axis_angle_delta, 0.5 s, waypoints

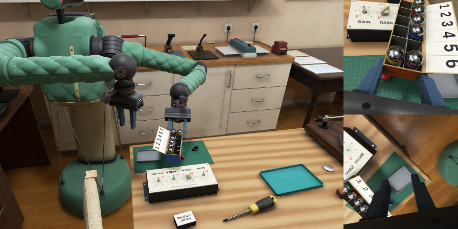R 662 384 219, 0 -1 -100, -44 -90 1, 34. L 573 566 100, 79 -12 -60, -15 -99 -1, 51. Camera 1414 499 677, -87 5 -49, 5 100 0

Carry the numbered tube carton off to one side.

right position: 0.2 4.0 -3.0; rotation: 0.08 -0.14 -0.99 2.4; gripper: 3.1
left position: 0.4 -7.4 0.0; rotation: -0.01 0.01 -1.00 18.5; gripper: 4.2
